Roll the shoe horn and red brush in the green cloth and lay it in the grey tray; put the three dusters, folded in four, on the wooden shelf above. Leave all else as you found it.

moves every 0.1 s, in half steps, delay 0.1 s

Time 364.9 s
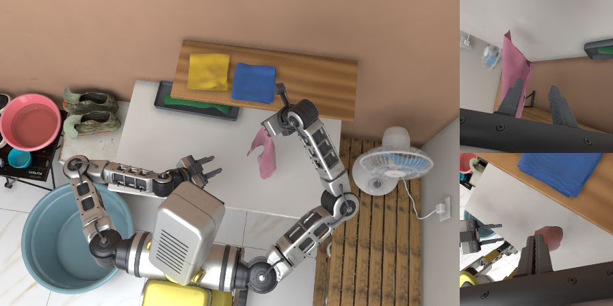C571 R524786373465590527579513560002e574783312 L484834356572550548447497584041e374815344

hold
hold
hold
hold
hold
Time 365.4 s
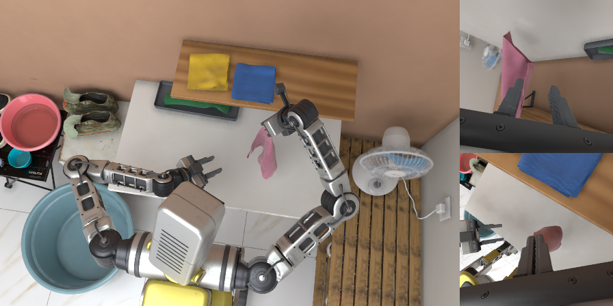C571 R524786373465590527579513560002e574783312 L484834356572550548447497584041e374815344

hold
hold
hold
hold
hold
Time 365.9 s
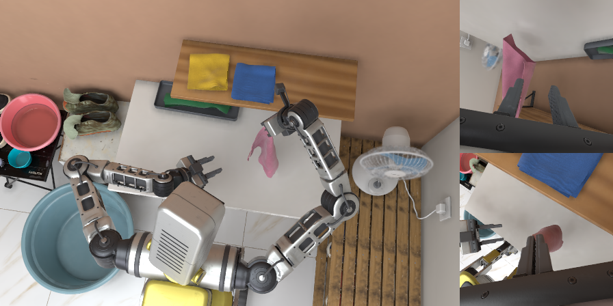C571 R524786373465590527579513560002e574783312 L484834356572550548447497584041e374815344

hold
hold
hold
hold
hold
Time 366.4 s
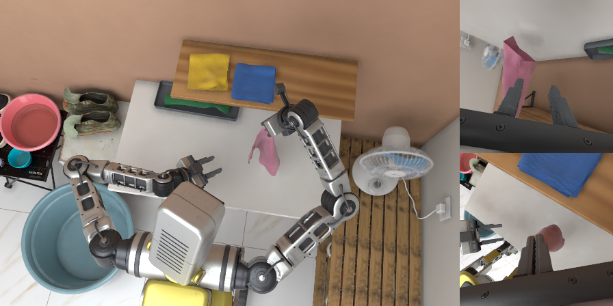C571 R524786373465590527579513560002e574783312 L484834356572550548447497584041e374815344

hold
hold
hold
hold
hold
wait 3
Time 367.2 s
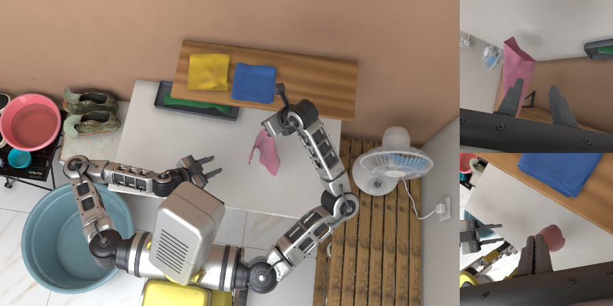C571 R524786373465590527579513560002e574783312 L484834356572550548447497584041e374815344

hold
hold
hold
hold
hold
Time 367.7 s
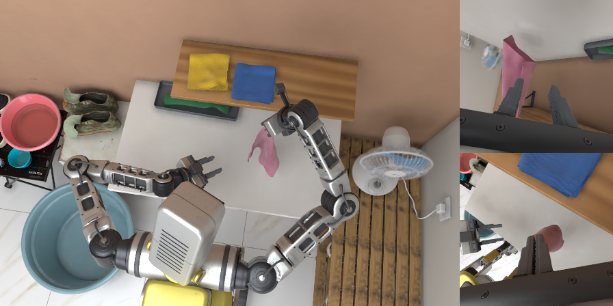C571 R524786373465590527579513560002e574783312 L484834356572550548447497584041e374815344

hold
hold
hold
hold
hold
